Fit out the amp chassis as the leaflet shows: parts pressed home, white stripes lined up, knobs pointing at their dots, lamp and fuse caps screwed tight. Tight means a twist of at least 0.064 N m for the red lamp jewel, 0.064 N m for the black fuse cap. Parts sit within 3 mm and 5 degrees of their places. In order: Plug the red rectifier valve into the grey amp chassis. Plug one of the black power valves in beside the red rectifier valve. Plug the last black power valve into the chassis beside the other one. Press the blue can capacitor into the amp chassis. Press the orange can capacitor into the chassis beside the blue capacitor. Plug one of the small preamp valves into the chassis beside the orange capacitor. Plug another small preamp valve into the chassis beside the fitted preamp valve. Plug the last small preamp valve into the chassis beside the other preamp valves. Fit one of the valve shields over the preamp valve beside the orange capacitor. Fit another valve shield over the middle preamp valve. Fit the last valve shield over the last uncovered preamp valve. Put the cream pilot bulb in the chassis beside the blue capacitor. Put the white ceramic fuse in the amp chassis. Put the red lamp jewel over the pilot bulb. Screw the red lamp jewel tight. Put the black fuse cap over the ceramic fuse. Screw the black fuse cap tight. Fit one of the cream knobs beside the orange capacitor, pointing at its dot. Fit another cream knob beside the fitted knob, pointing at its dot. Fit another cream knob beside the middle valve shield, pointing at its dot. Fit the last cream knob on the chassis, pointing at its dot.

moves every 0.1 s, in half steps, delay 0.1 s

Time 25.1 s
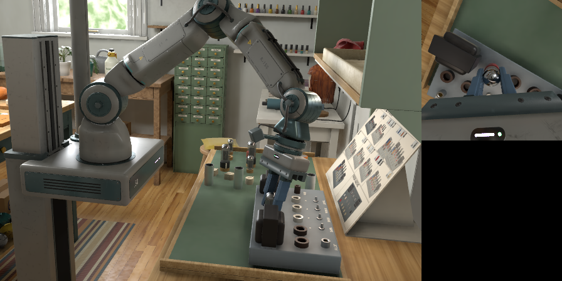C517 R539605469477597488456501590027e506503535

R498502500
R498496500
hold
hold
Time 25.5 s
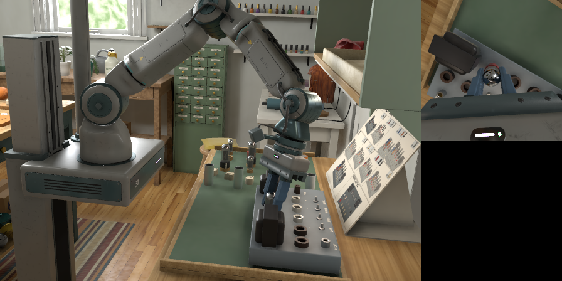C517 R539605468477597488456500590027e506502535

R498496502500500500511
hold
hold
R500500500
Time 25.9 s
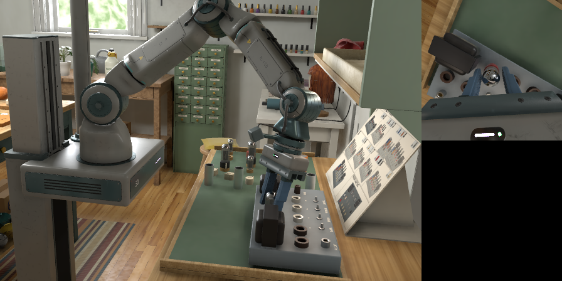C517 R538604469477597489456500590038e506502536

hold
hold
R500470500500498500500
R500438500500492500500
R504406506500474500500
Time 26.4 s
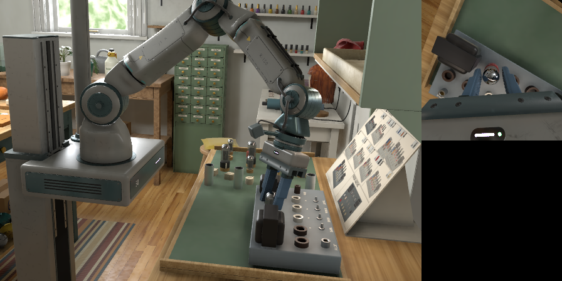C517 R539598469478597488454500589038e503499536

R508396518500456502500
R521408546500444502500
R530436573500442500508
R534474597498442500500
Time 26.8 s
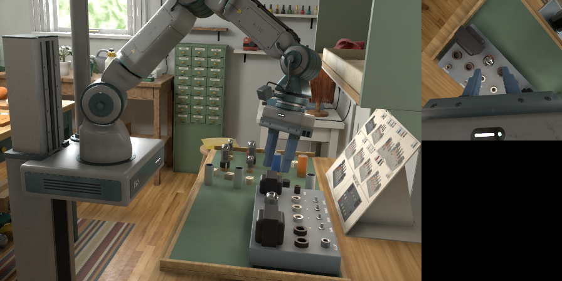C517 R542580477483597481426500567041e492488543

R530502609498444500500
R523516616500444502500
R513518616500442502500
R505518618500442500500
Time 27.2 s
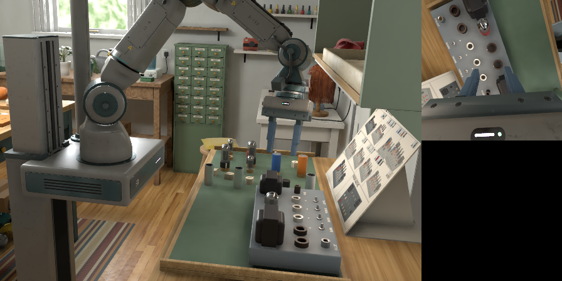C517 R547582500491596475405500532046e484483552

R501518620502444500500
R497518618502444500500
R495518616500442500500
R491518618500442500500
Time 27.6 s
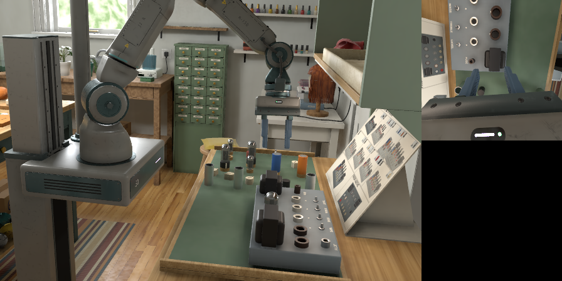C517 R547586524502596474400500491046e475478558

R491518620500444500500
R491518620500444500500
R491518620500444500500
R491518618502452500500
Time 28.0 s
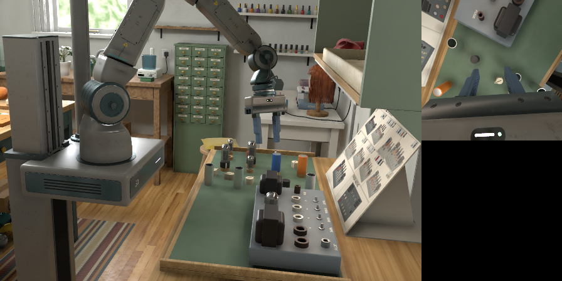C517 R545589549512596476412500452046e470477563

R491518618502464500500
R489520618500480500500
R487518620500492500500
R487518618
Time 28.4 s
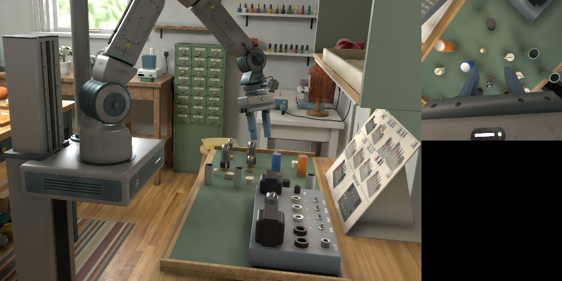C517 R543593574516596479422500438046e469478571

R487518612
R490522592
R491520566
R497514534e501512524
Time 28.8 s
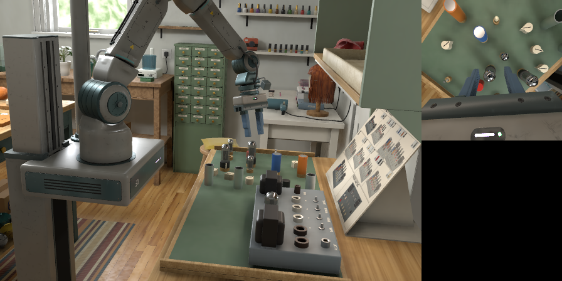C517 R541597593516596479422500438046e469483581

R498504510502500500500e498504512
hold
hold
R500528496
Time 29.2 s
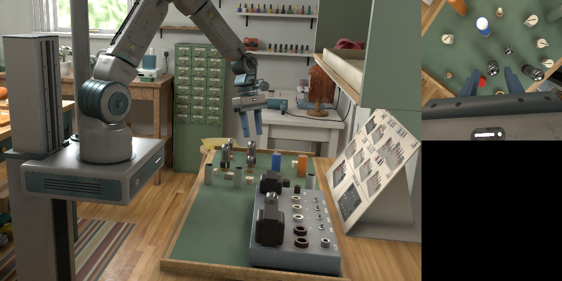C517 R541598594516597480422500438046e469483582

R500556494
R500572494
R502564498
R500544498
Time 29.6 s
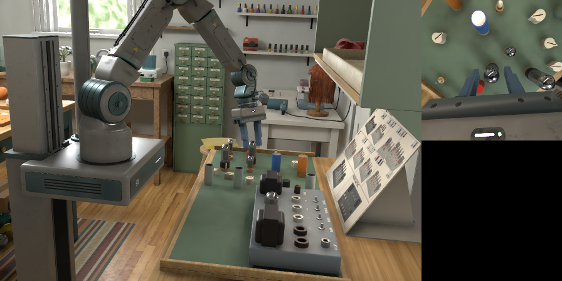C517 R541610594516597480422500438046e474489587

R498522500
R498508500
hold
hold
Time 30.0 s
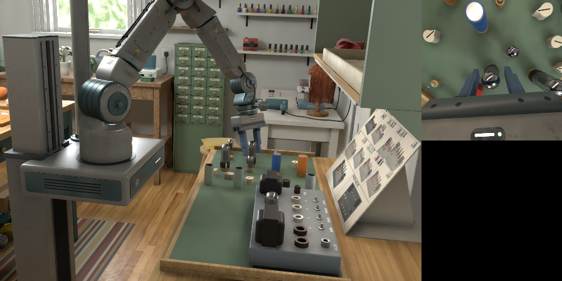C517 R541613594516597480422500438046e476490588

R500498500500500500460
R500498500500500500460
R500500500500500500466
hold
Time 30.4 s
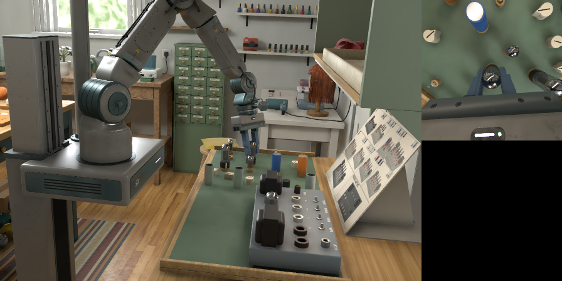C517 R541613594516597480422500438027e476490588

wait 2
R500466496500510500500
R500432490500522500500
R497402472500536500500
R499396450500548500500
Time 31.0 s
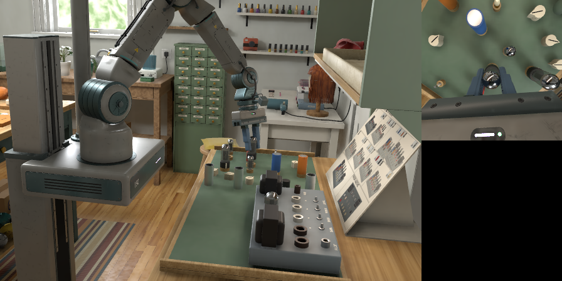C517 R541604592514597478416500446027e471485584

R500406422500556502500
R500428398500558502500
R499454382500556500500
R499474376500556500500
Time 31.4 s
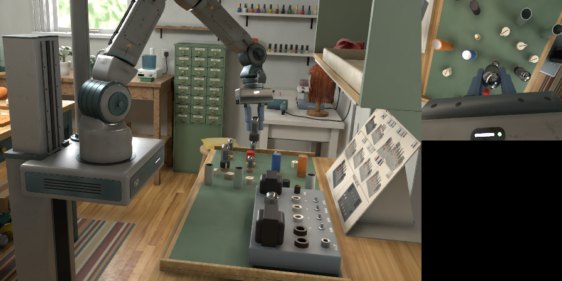C517 R541587575505597475402500482027e467479575

R499486372498556502500
R501494370498556502500
R501498372500556500500
R501498372500556500500
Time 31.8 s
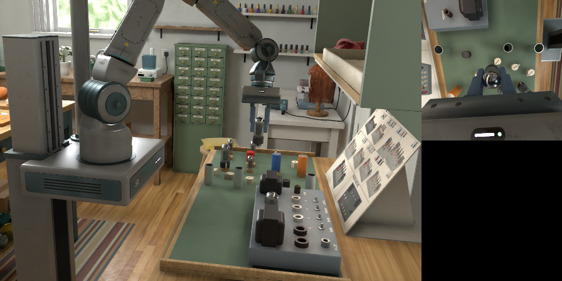C517 R540584549494597475402499522027e471479568

R501496372500556500500
R501498372498556500500
R499498374498556500500
R501498374500556500500
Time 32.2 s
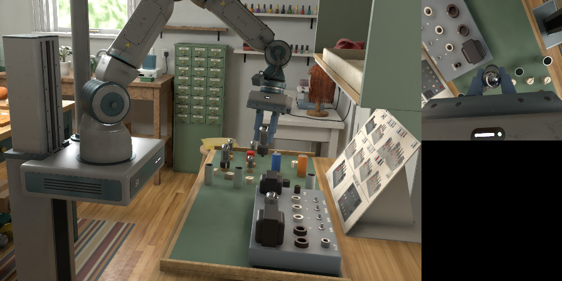C517 R540584523484597479419500559027e480482562

R501502374500556500500
R501510374498554500500
R501526380498554500500
R502542390500554498500
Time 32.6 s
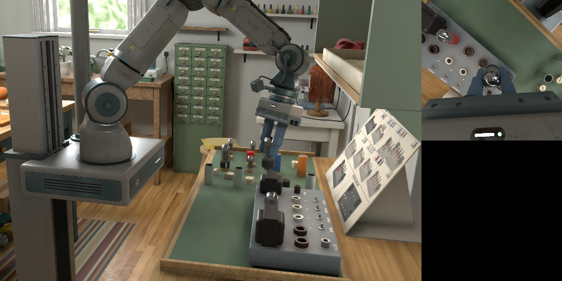C517 R540585497477596487448500586027e494489552

R502556422500544498500
R499560458500532500500
R500542488498516500500
hold
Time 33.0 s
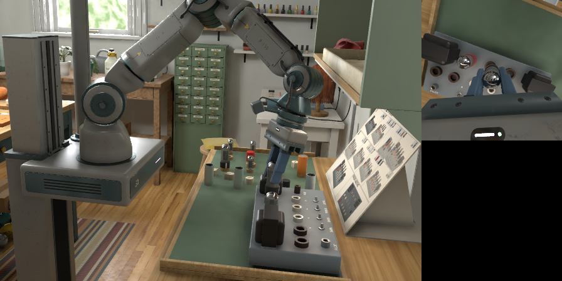C517 R540596483474596494475500597027e503498545

R500500500500500498500
hold
R500500500
R500508500
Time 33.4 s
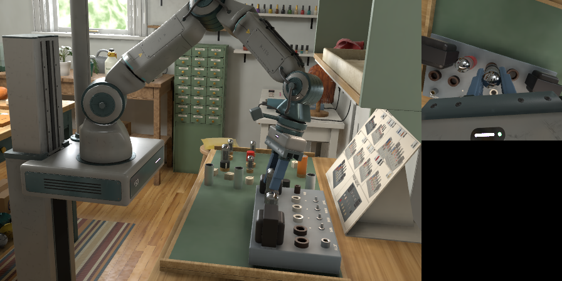C517 R540597483475597494476500597027e503498545

R500514498
R500518498500502500500
R500518500
R500520500
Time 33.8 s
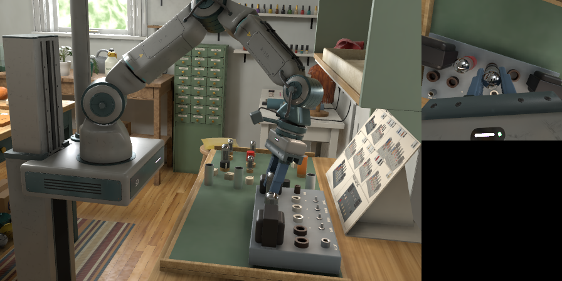C517 R540600483475597494477500597027e505500544

R500522502
R500528502
R500532502
R500528502
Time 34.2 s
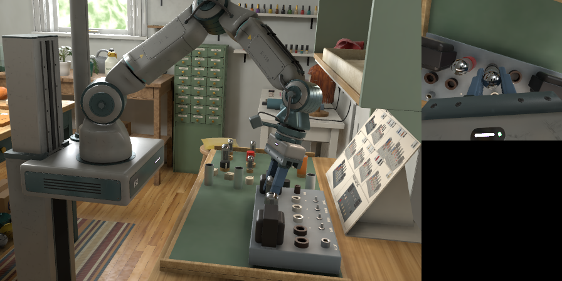C517 R540602483475597493477501597027e506501544

R500524502
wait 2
R500514502
R500506502
R500500502
